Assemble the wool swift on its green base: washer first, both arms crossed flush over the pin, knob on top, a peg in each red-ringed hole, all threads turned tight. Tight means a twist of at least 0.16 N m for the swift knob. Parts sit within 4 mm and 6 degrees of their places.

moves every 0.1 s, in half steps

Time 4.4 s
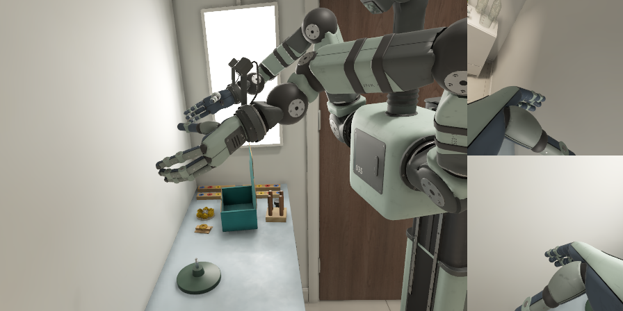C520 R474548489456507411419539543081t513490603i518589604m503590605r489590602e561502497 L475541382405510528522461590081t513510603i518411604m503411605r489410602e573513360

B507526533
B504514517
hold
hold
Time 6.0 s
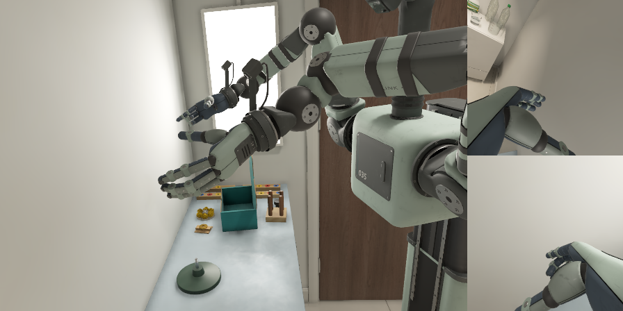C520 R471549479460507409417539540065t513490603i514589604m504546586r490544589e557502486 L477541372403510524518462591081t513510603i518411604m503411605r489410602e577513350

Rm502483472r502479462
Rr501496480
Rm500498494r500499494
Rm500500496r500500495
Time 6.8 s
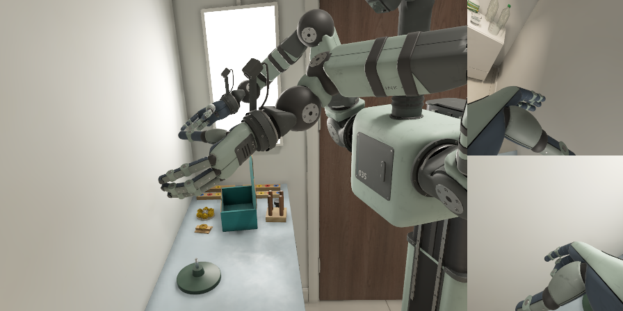C520 R470558485453517414424542550048t513498605i513580605m505537563r491534555e555503484 L477541372403510524518462591081t513510603i518411604m503411605r489410602e577513350

R498582550520524479500t500511500i500490500
R499586552519524478500t500511500i500494500
R497586553519524478500t500506500i500494500e457528465
R497586553519524478500t500505500i500494500e451534463
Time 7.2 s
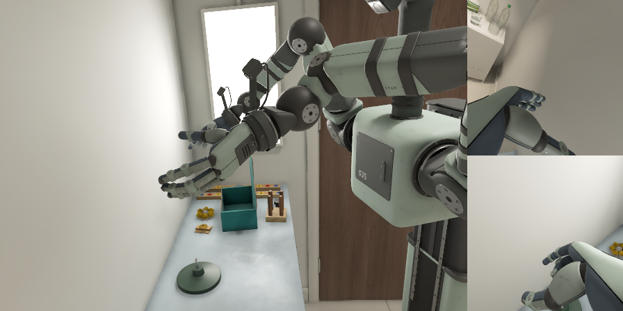C520 R469575494444534424439545565034t513508604i513572605m505537563r491534555e548507479 L477541372403510524518462591081t513510603i518411604m503411605r489410602e577513350

R496584551522524479500t500504500m500500499
R498584550522524479500t501515499i501485499m500500497r500500498
R498584550520524479500t500501500i500499500m500499500r501500500e463530486
R496586551519524478500i499502500m500500501r500500501e467522504
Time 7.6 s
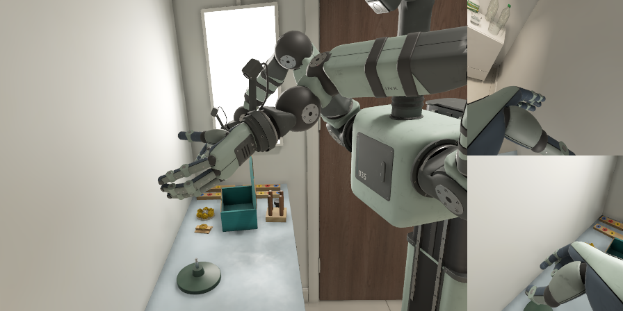C520 R467596507439555443460541582021t513516604i514563605m505536561r492534555e539514473 L477541372403510524518462591081t513510603i518411604m503411605r489410602e577513350

R496584551519524478500r500500501e465524509
R496586551521526477500e456536498
R494586552522526479500e449554485
R493584550520524479500e445568478
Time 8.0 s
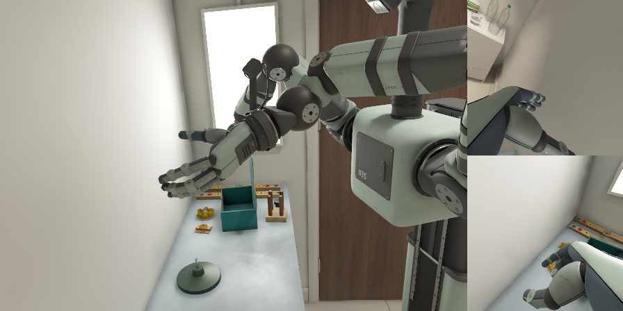C520 R466614518440571463482533593028t513511604i512567605m505537563r492534555e531521474 L477541372403510524518462591081t513510603i518411604m503411605r489410602e577513350

R493586550519524478500
R494586552519526478500
R496586551522526479500
R496586551522524479500
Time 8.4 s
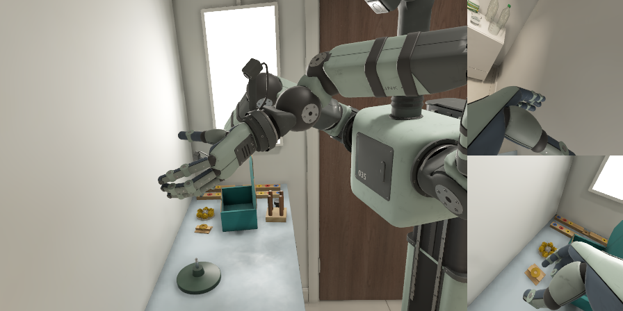C520 R464631527447583481501523597028t513511604i512567605m505537563r492534555e520537471 L477541372403510524518462591081t513510603i518411604m503411605r489410602e577513350

R493584550520524479500
R492586550519524478500
R491586549518522480500
R489588545517520483500
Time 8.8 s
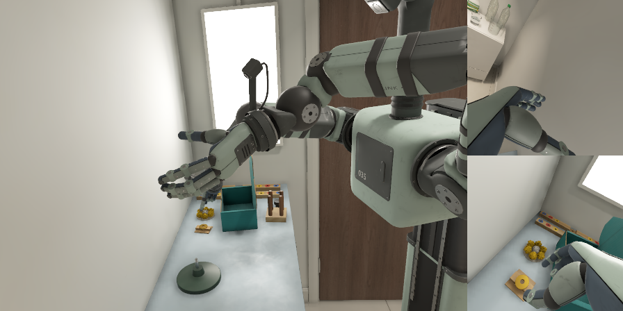C520 R462649538459591501519508598028t513511604i512567605m505537563r492534555e512555474 L477541372403510524518462591081t513510603i518411604m503411605r489410602e578513350

R488580535514516486500
R487566522508510493500
R489542511
R497518503
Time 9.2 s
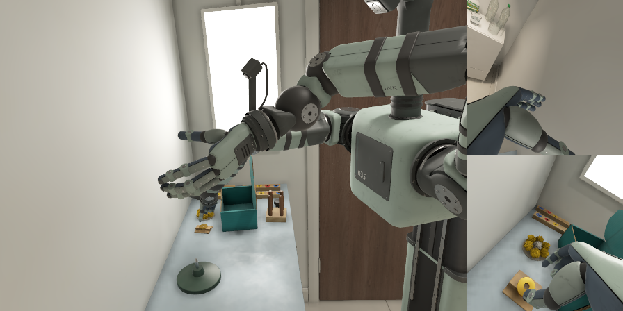C520 R459664544465593510528500596028t513511604i512567605m505537563r492534555e509571480 L477541372403510524518462591081t513510603i518411604m503411605r489410602e578513350

hold
R502496499500500500500
hold
hold
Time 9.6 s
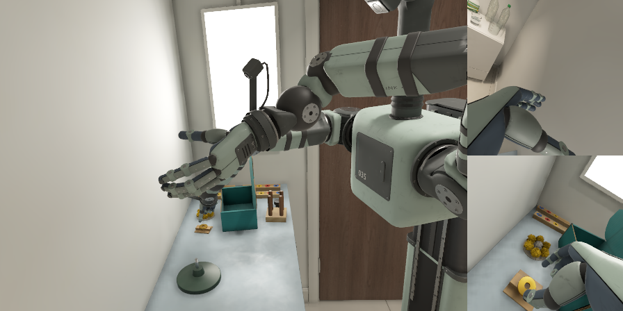C520 R459664544465593510528500596028t513511604i512567605m505537563r492534555e509571480 L477541372403510524518462591081t513510603i518411604m503411605r489410602e578513350

R504508500e500516496 Le496502500
R508524499500502500500
R506538500
R501542502
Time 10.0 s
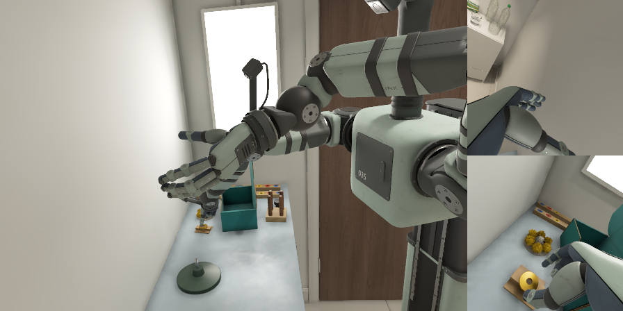C520 R460668544466593510528500596028t513511604i512567605m505537563r492534555e509575480 L477541372403510524518462591081t513510603i518411604m503411605r489410602e577513350

R497538503
R495530504
R496518501
hold
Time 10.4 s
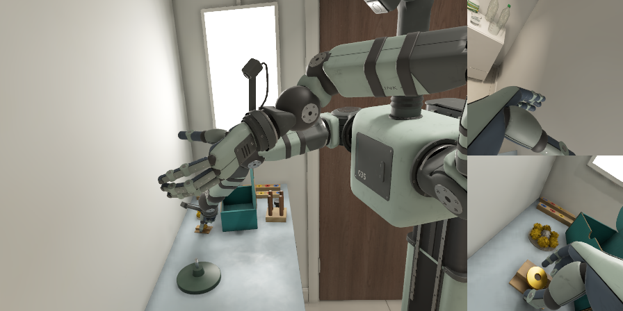C520 R458675544466593510528500596028t513511604i512567605m505537563r492534555e509582483 L477541372403510524518462591081t513510603i518411604m503411605r489410602e577513350

hold
R503498501
hold
Rt500503500i500498500
Rt500506500i500495500
hold
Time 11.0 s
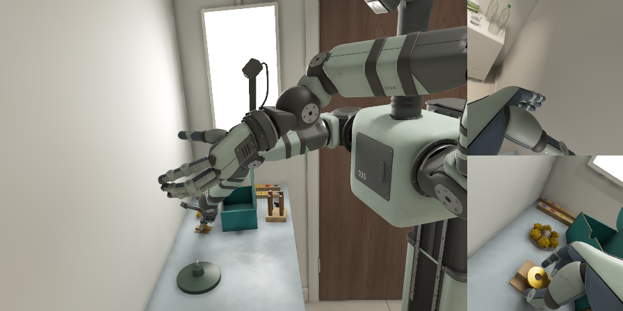C520 R458675544466593510528500596027t513512604i512567605m505537563r492534555e509582483 L477541372403510524518462591081t513510603i518411604m503411605r489410602e578513350

Rt500505500i500495500
Rt500504500i500495500
Rt500504500i500495500
Rt500501500i500499500
Rt500505499i501495499m500500498r500500499
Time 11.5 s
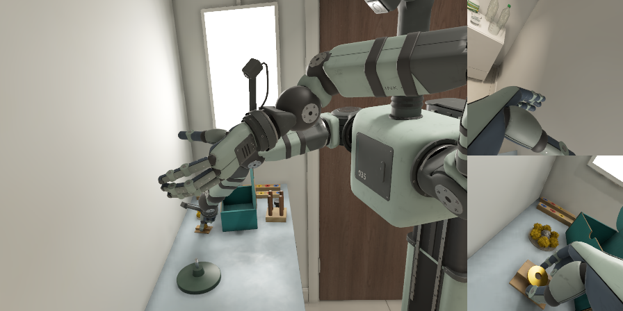C520 R459675544466593510528500596019t513517605i512561605m505537563r492534555e509582483 L477541372403510524518462591081t513510603i518411604m503411605r489410602e578513350

R502492499m500500497r500500497
R500468500500498500500t500507499i501493499
R495444498500494500500m500500497
R481438495500480500500t500505499i500496499m500500497r500500498
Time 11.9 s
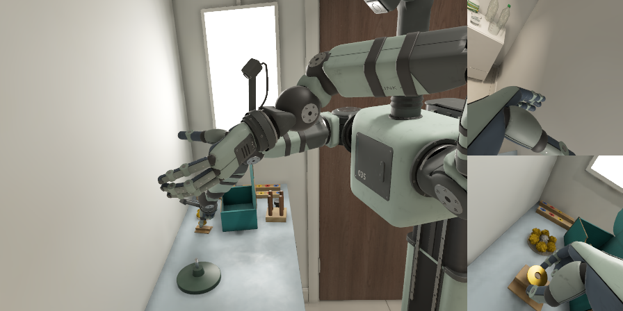C520 R458671544466593510527500596018t513518604i513560605m505537560r492534553e508577481 L477541372403510524518462591081t513510603i518411604m503411605r489410602e577513350

R469448493500468500500t501504499r500501498
R464454495500462500500
R463456493500460500500
R465458492500460500500e501480497
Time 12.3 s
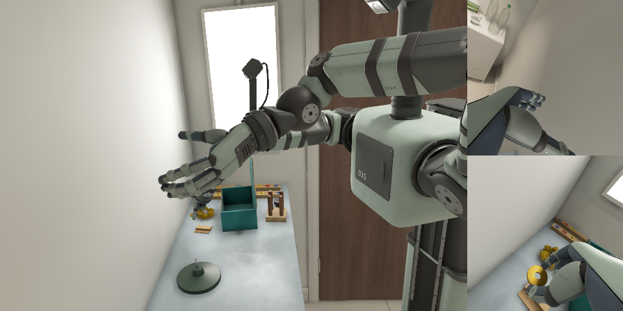C520 R452661543465593502506500600018t513518604i512561605m505537557r492535551e509570480 L477541372403510524518462591081t513510603i518411604m503411605r489410602e578513350

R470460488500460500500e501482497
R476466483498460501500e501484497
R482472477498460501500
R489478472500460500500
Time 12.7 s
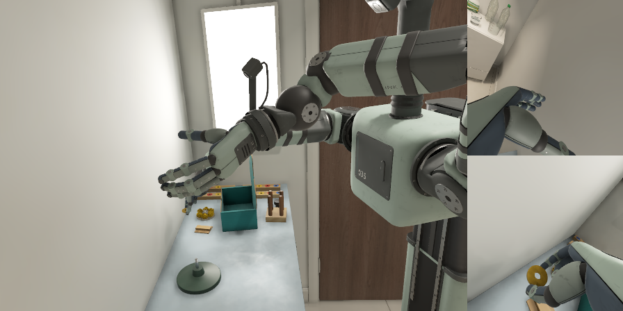C520 R445653539466593490473500596018t513518604i512561605m505537557r492535551e509566479 L477541372403510524518462591081t513510603i518411604m503411605r489410602e577513350

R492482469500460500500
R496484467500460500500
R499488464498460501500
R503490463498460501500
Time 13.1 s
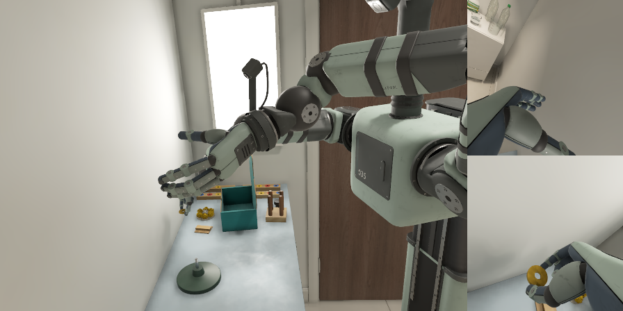C520 R444650532470594481447500585018t513518604i512561605m505537557r492535551e509563478 L477541372403510524518462591081t513510603i518411604m503411605r489410602e577513350

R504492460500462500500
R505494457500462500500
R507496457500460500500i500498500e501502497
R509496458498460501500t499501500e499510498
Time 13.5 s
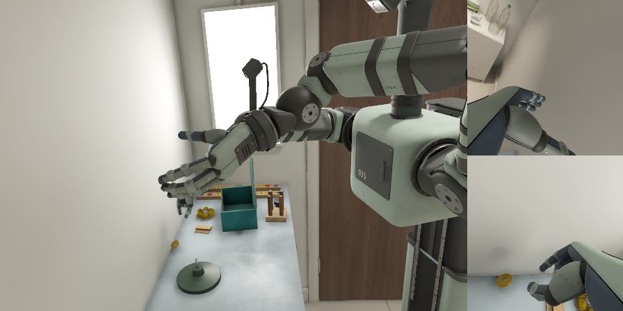C520 R445649523476594474425500566012t514522604i513557604m505537557r492535551e510562477 L477541372403510524518462591081t513510603i518411604m503411605r489410602e577513350

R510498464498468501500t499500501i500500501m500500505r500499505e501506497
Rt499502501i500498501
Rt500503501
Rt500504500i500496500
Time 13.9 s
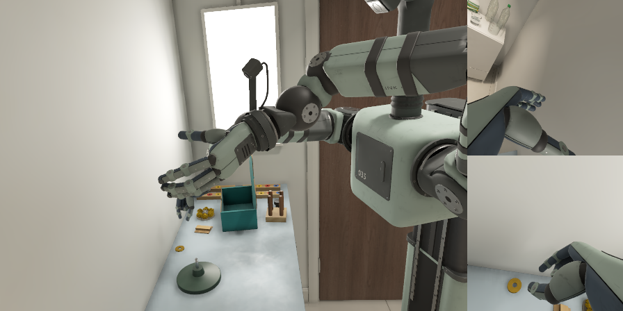C520 R446648518480593470417500555010t513523605i513556605m505537562r492534555e510563477 L477541372403510524518462591081t513510603i518411604m503411605r489410602e577513350

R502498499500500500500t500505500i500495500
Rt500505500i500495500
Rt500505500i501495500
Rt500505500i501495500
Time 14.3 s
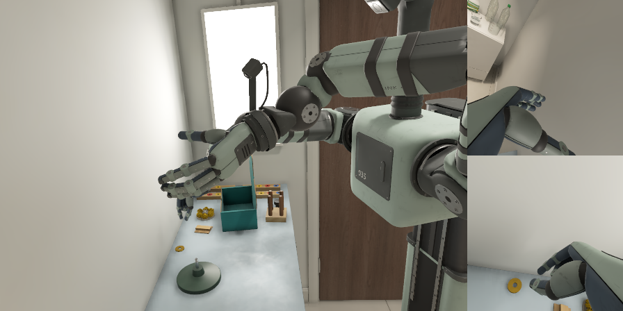C520 R446648518480593471417500555002t513529605i513550605m505537562r492534556e510563477 L477541372403510524518462591081t513510603i518411604m503411605r489410602e577513350

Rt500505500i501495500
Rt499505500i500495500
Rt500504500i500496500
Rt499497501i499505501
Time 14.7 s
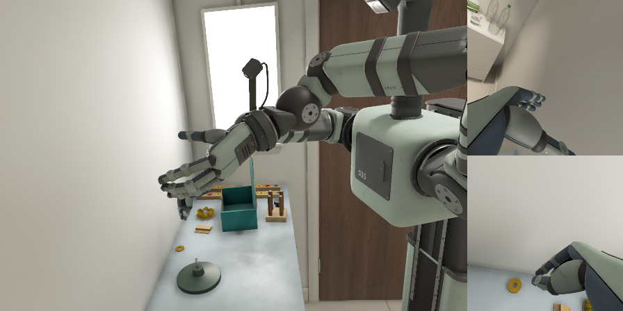C520 R446648518480593471417500555000t512534605i514545606m505537562r492534556e510563477 L477541372403510524518462591081t513510603i518411604m503411605r489410602e577513350

Rt500481502i499521502
Rt501471502i499531501
Rt501468500i499534499
Rt500470496i500529495
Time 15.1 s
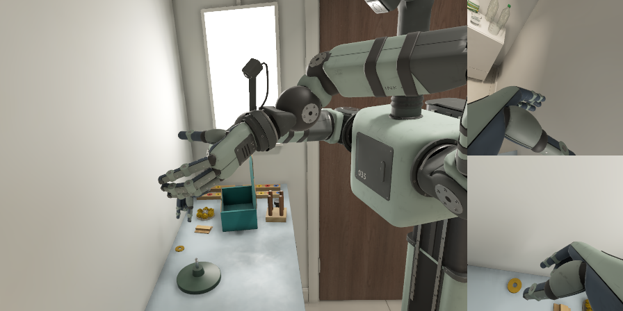C520 R446648518480593471417500555033t513509607i512572608m505537562r492534556e510563477 L477541372403510524518462591081t513510603i518411604m503411605r489410602e577513350

hold
hold
hold
hold
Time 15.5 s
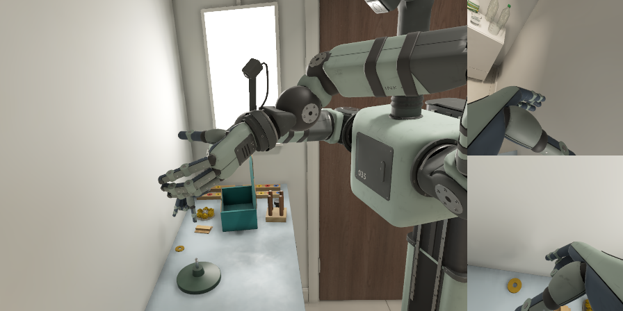C520 R446648518480593471417500555059t512489603i513585605m505537562r492534556e510563477 L477541372403510524518462591081t513510603i518411604m503411605r489410602e577513350

hold
hold
R499512498503508497500t500507501i500499500
R494526496508516493500t500509499i500495499
R490540491511524489500t500512495i500492495
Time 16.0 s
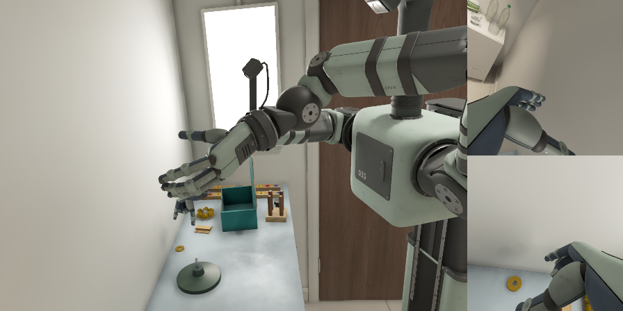C520 R445652518481595475421501561049t512497603i513581606m505537562r492534556e510564475 L477541372403510524518462591081t513510603i518411604m503411605r489410602e577513350

R488544490513528489500t500512489i500491490
R488548490513528489500t500511488i500491487
R488546490513528489500t500506494i500494493
R488544492511528489500t500504499i500498500m500500499r500500499
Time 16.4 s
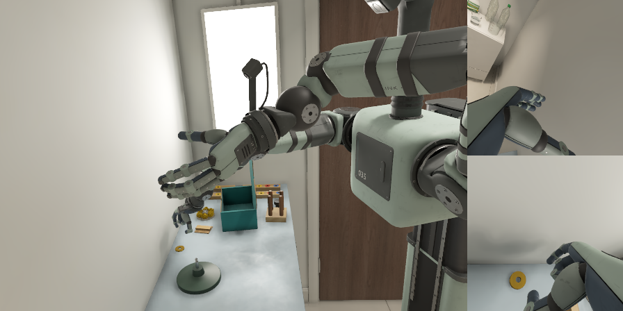C520 R442661516485598485433501574032t513508593i513570594m505537562r492534556e511571471 L477541372403510524518462591081t513510603i518411604m503411605r489410602e577513350

R490542491511526489500t500500499i500500499m500500501r500500499
R492534495509522490500t500502498i500499498r500500499
R493526494508518493500t500501499i500498499m500500499
R497514499505510496500t500503500i500498500m500500497r500500498
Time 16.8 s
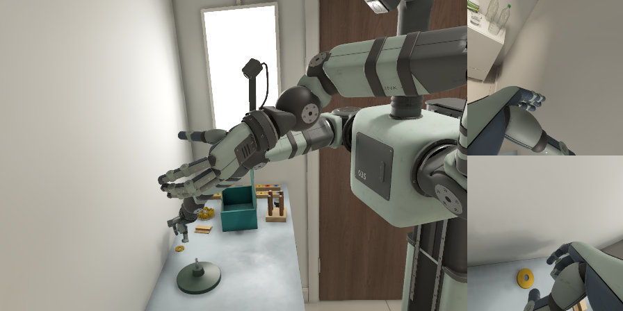C520 R440669514491599494447500585030t513510592i513569593m505537562r492534555e511578472 L477541372403510524518462591081t513510603i518411604m503411605r489410602e577513350

Rt500501499i500499498m499500500r500500501
R503498501t500499500i500500499m500500501r500500501
Rt500501500i500499500m500500499r500500499
Rt500500499i500500499m500500501r500500501
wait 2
R504496500
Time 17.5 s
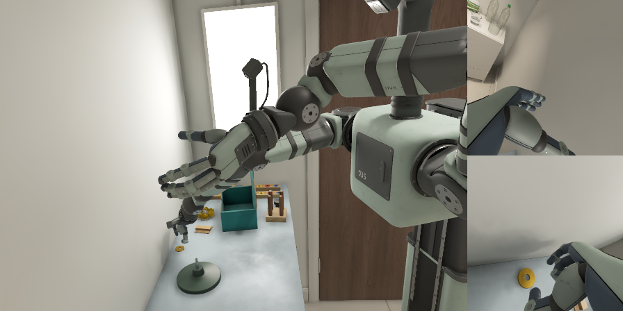C520 R440670514491599495447500585028t513511591i513568591m505537562r492534556e511579472 L477541372403510524518462591081t513510603i518411604m503411605r489410602e577513350

hold
hold
hold
R497520503
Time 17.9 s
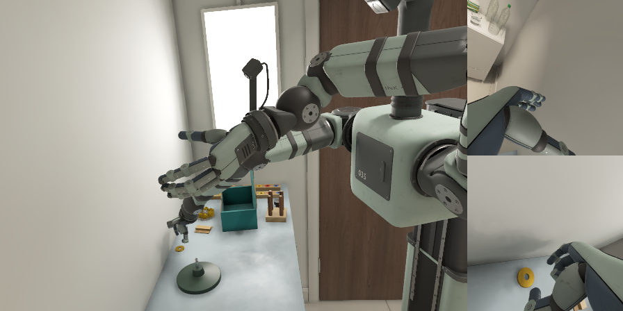C520 R440669514491599495447500585028t513511590i513568591m505537563r492534556e511579472 L477541372403510524518462591081t513510603i518411604m503411605r489410602e577513350

R493540505
R493548505
R496540500
R499522498
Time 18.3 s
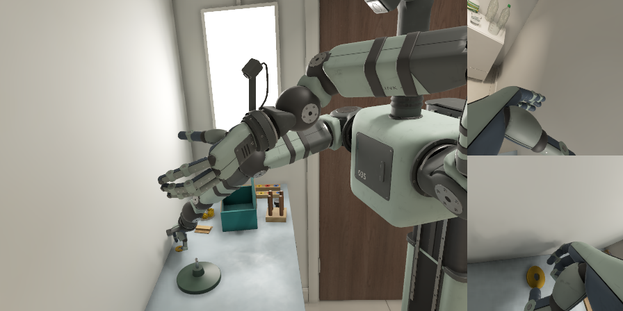C520 R439678515491599495447500585028t513511590i513568591m505537563r492534556e511587477 L477541372403510524518462591081t513510603i518411604m503411605r489410602e577513350

R502506499
hold
hold
hold
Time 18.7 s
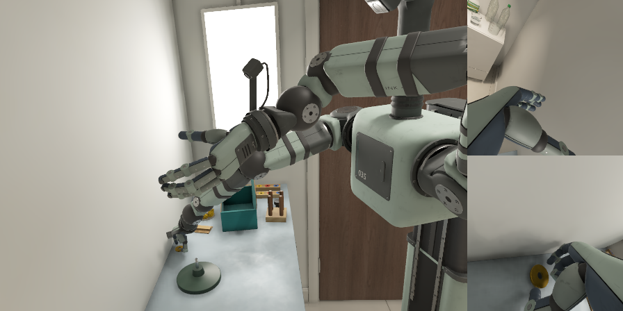C520 R439679515491599495447500585028t513511590i513568591m505537563r492534556e511588477 L477541372403510524518462591081t513510603i518411604m503411605r489410602e577513350

R503502501
R503506501
R504508500
R502508499
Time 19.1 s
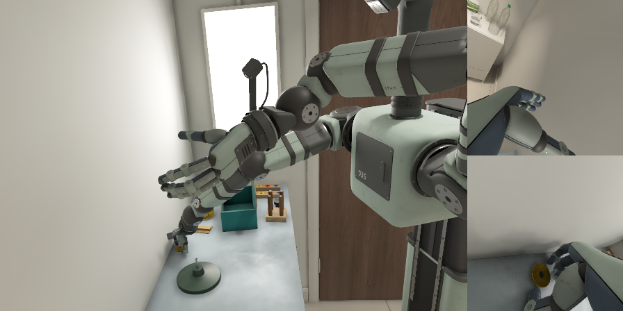C520 R439680515491599495447500585028t513511590i513568591m505537563r492534556e511589478 L477541372403510524518462591081t513510603i518411604m503411605r489410602e577513350

R503498501
R503498501
hold
R502498499
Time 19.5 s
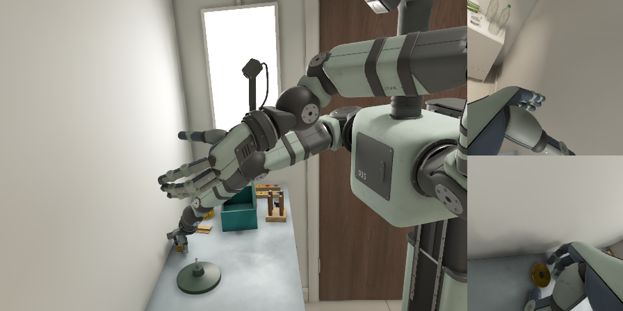C520 R439680515491599495447500585028t513511590i513568591m505537563r492534556e511589478 L477541372403510524518462591081t513510603i518411604m503411605r489410602e577513350

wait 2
R502498499
hold
R502500499
hold
R502502499
hold
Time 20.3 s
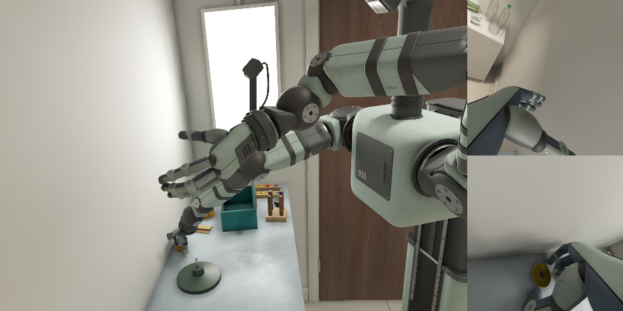C520 R439680515491599495447500585028t512511590i513568591m505537563r492534556e511589478 L477541372403510524518462591081t513510603i518411604m503411605r489410602e577513350

Rt501499500
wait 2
Rt501502500i500497500
Rt501504500i500495500
hold
R503500501t501504500i501495500
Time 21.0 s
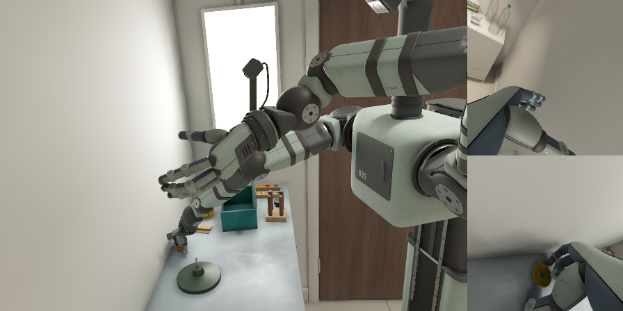C520 R438680514491599495447500585024t513514590i513564591m505537563r492534556e511589478 L477541372403510524518462591081t513510603i518411604m503411605r489410602e577513350

Rt501503500i501495500
hold
R503500501t500502500i500495500
Rt500502500i500495500
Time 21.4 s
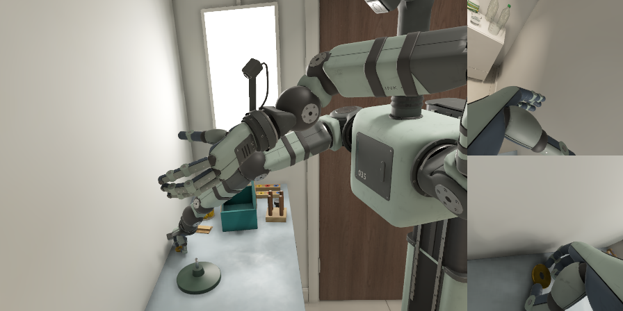C520 R438680515491599495447500585019t514516590i514560591m505537563r492534556e511589478 L477541372403510524518462591081t513510603i518411604m503411605r489410602e577513350

R503500501t500503500
R503502501t500501500i500499500
Rt500502499i500498499m500500498r500500498
Rm500500497
Rt500503499i500496499r500500497
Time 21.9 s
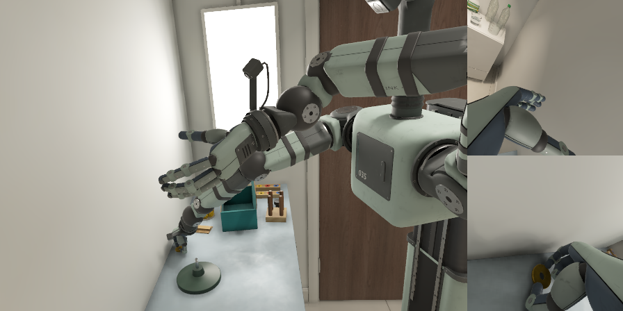C520 R438680515491599495447500585017t514518590i514558591m505537560r492534554e511590478 L477541372403510524518462591081t513510603i518411604m503411605r489410602e577513350

R503500501t500503500m500500497
hold
Ri501496499m500500497r500500498
hold
R503500501
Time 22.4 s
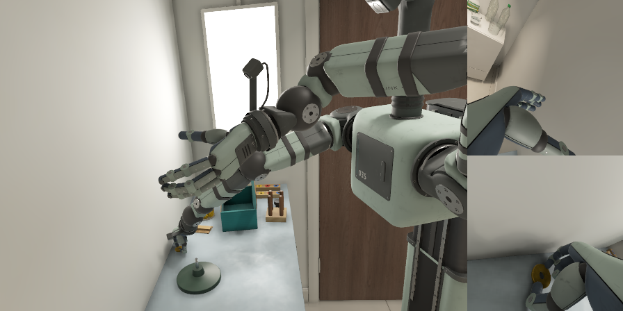C520 R438680515491599495447500585016t514519591i514558592m505537557r492534551e511589478 L477541372403510524518462591081t513510603i518411604m503411605r489410602e577513350

R503496501m500500499r500501498
R503490501497500499500
R503484501
R503480501
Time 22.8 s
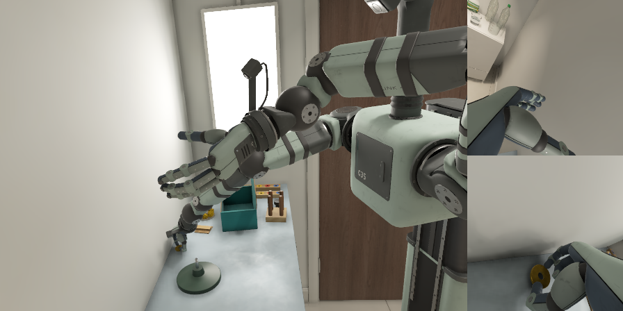C520 R439678515492599494447501585016t514519591i515558592m505537556r492535550e511588478 L477541372403510524518462591081t513510603i518411604m503411605r489410602e577513350

R504480499
R501480497
R502488499
hold
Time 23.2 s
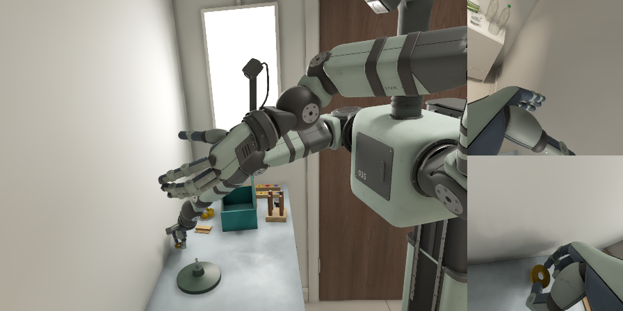C520 R439676515492599494447501585016t514519591i515558592m505537556r492535550e510585477 L477541372403510524518462591081t513510603i518411604m503411605r489410602e578513350

hold
R511488489501490502500
R523478476501478502500
R532468466500468500500
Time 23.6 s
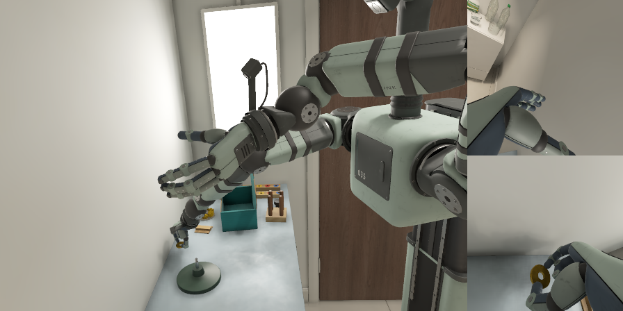C520 R441673512491599493439500579016t514519591i515558592m505537556r492535550e511581473 L477541372403510524518462591081t513510603i518411604m503411605r489410602e578513350

R535466463500466500500
R534466461500466500500
R534470459500466500500e512458465
R532468460500466500500e508454477 Le496502500
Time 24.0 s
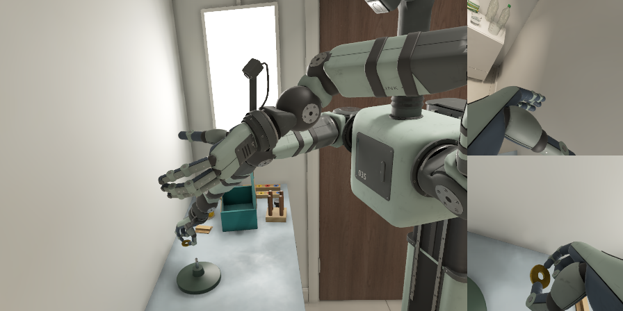C520 R448667503493599492421500562016t514519591i515558592m505537556r492535550e514573463 L477541372403510524518462591081t513510603i518411604m503411605r489410602e578513350

R532470460500468500500e509454484
R531470458500470500500e507452491
R532470455500472500500e506450498
R530470454500474500500e509450496
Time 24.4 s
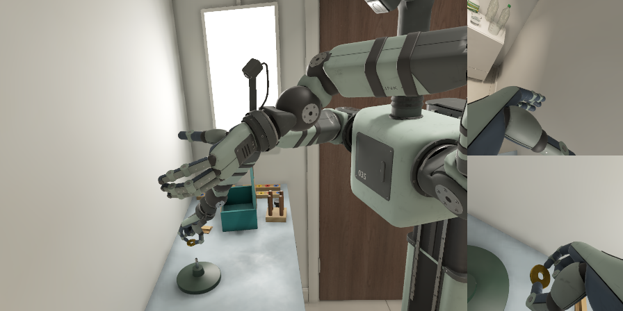C520 R454660494495599491410499544016t514519591i515558592m505537556r492535550e516562461 L477541372403510524518462591081t513510603i518411604m503411605r489410602e577513350

R529474452500478500500e509458496
R526482449499482498500e512462493
R526488449499486498500e512466493
R523496455500492500500e507478497
